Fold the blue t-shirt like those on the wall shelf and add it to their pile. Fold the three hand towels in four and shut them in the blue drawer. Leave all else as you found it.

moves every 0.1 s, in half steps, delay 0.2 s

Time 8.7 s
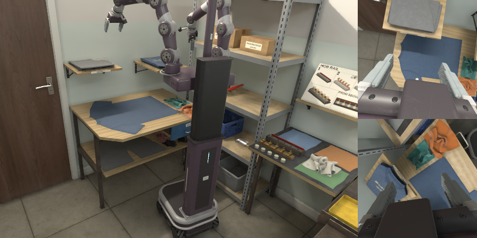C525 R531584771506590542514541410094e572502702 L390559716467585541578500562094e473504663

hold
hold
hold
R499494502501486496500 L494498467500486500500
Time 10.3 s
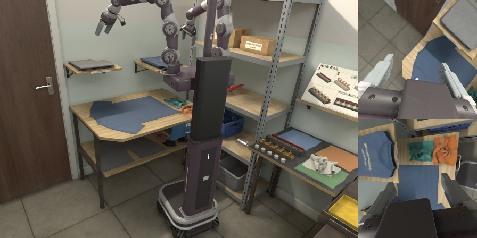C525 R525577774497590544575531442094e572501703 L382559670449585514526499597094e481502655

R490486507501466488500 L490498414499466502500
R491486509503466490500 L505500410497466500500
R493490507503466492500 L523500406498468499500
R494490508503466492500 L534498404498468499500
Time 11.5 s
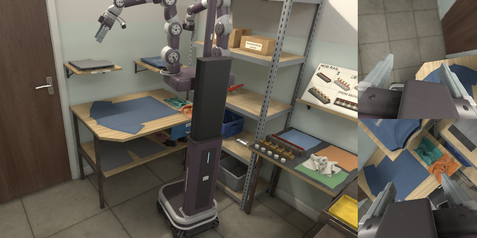C525 R518570779483589541598513513094e571501705 L395559613451585480460499591094e487501650

R494490508506466492500 L539500405498468499500
R494490508506464492500 L539500405498468499500
R493492507503466492500 L536500405497468500500
R491492509503466492500 L536498405497468500500
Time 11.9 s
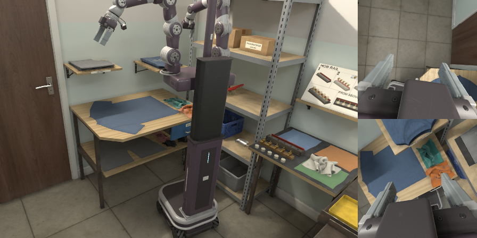C525 R516568781478589539592506539094e571502706 L402559593457585470441499581094e485502648

R493490510503468492500 L536498412498472499500
R498494506502478494500 L524498443498482499500
R500498503501492498500 L511500478
L504498498
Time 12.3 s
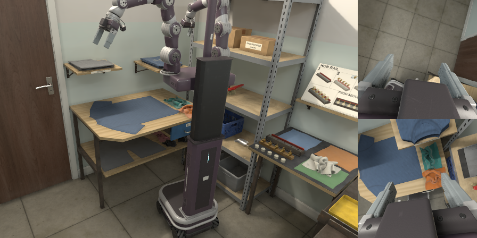C525 R514567782475590535582500558094e570502708 L408559576464585463427499569094e482503643

hold
hold
hold
hold
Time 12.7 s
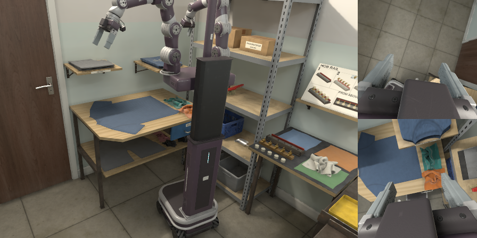C525 R514567782474590536582500558094e570502708 L409559576464585462427500568094e482503643

R503500502 L500498503
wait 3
R502500501 L504500501
R502504501e500506500 L503504500e500504500
R502512501e500514500 L503512500e500510500
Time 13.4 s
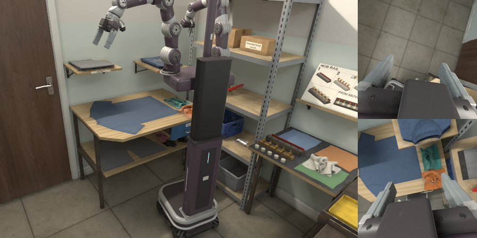C525 R514567783474590536582500558094e570502708 L408559576464585461427500568094e482503643

R503518500e500520500 L502518501e500520500
R503526500e500526500 L502524501e500526500
R503532502e500532500 L502530501e500532500
R503538502e499536502 L503538502e500536500
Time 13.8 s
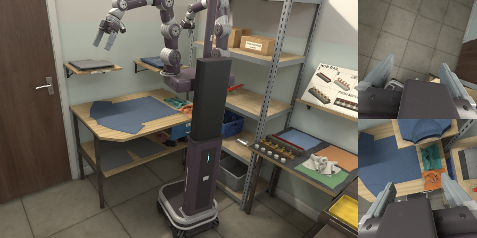C525 R514570782474590536582500558094e570506708 L408562576464585462427500568094e482506643

R502544501e499538502 L503542502e500538500
R502546501e499538502 L502544501e500538500
R502542501e499538502 L502542501e498538499
R502538501e500536500 L503536500e500536500
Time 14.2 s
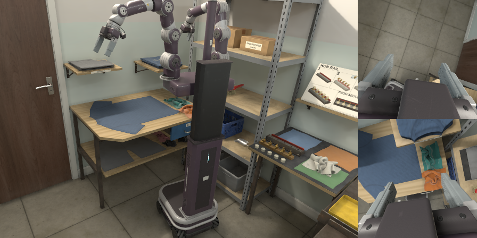C525 R514579782474590536582500558094e570514708 L408571576464585461427500568094e482514643

R503534500e500536500 L504532501e500536500
R504534501e500536500 L503534502e500536500
R504534501e500536500 L502534501e500536500
R502534501e500536500 L502534501e500536500
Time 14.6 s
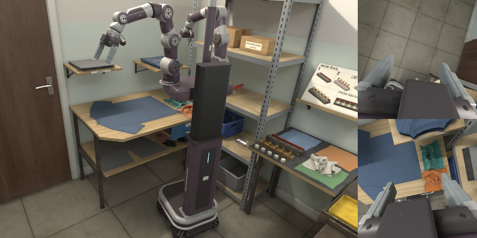C525 R514587782474590536582500558094e570521708 L408579576464585462427500568094e482522643

R502534501e500536500 L503532500e500536500
R502536501e500536500 L502534501e500536500
R502536501e500536500 L502534501e500536500
R502538501e500536500 L503536502e500536500
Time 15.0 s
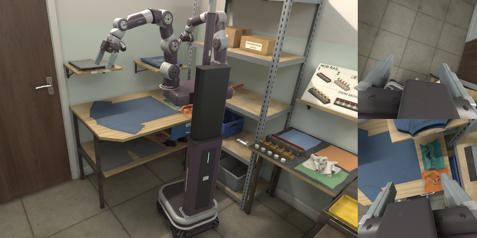C525 R514594783474590536582500558094e570529708 L408587576464585462427500568094e482529643

R502534501e500536500 L504532501e500536500
R503536500e500536500 L503534500e500536500
R503534500e500536500 L502532501e500536500
R502536501e500536500 L502534501e500536500
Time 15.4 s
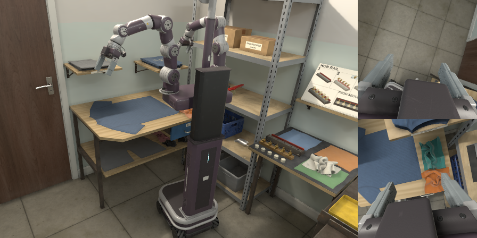C525 R514602783474590536582500558094e570536708 L409594576464585462427500568094e482537643

R503534502e500536500 L502532501e500536500
R503536502e500536500 L502536501e500536500
R502534501e500536500 L502534501e500536500
R502532501e500536500 L503532500e500536500
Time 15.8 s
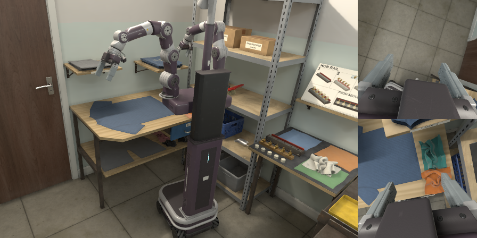C525 R514610783474590536582500558094e570544708 L408602576464585461427500568094e482544643

R503534500e500536500 L503534500e500536500
R503536500e500536500 L503534502e500536500
R502538501e500536500 L503536502e500536500
R502536501e500536500 L502534501e500536500
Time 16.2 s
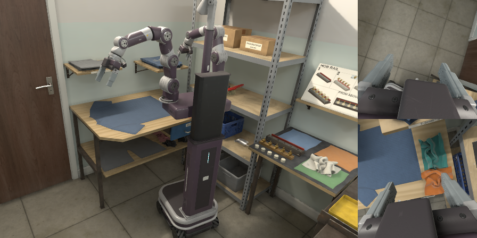C525 R514617782474590536582500558094e570551708 L408610576464585462427500568094e482552643

R502532501e500536500 L502532501e500536500
R502534501e500536500 L502532501e500536500
R502538501e500536500 L503536500e500536500
R503536500e500536500 L503536500e500536500
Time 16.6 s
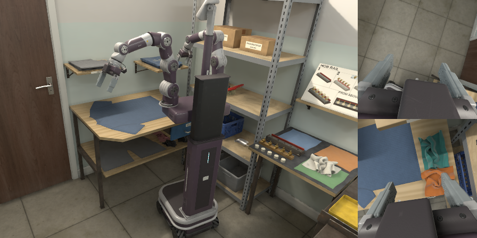C525 R514624783474590536582500558094e570559708 L408617576464585462427500568094e482560643

R503536500e500536500 L502536501e500536500
R502534501e500536500 L502532501e500536500
R502536501e500536500 L502532501e500536500
R502534501e500536500 L502534501e500536500
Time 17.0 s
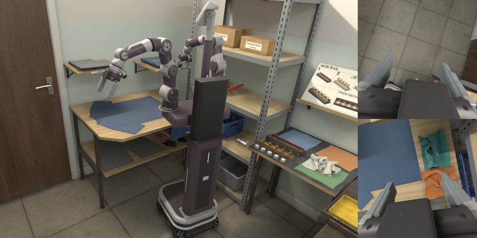C525 R514632782474590536582500558094e570567708 L408625576464585462427500568094e482567643

R503536502e500536500 L502536501e500536500
R503536502e500536500 L502536501e500536500
R502536501e500536500 L503534500e500536500
R503534500e500536500 L503532500e500536500
